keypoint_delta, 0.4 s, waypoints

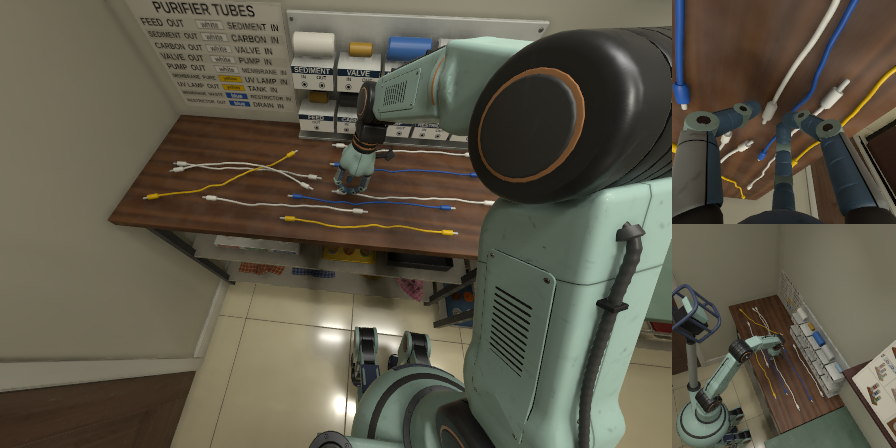R 33 521 415, -21 98 -6, -18 -10 -98, 19, tips 0 -38 147, 7 3 146, -7 3 146. Base. Head 6 60. Camera 566, 0 87 50, 100 0 0

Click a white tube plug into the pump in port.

R491526501495499493502500501t500499494i497499487m503499487 B500500500 E500500
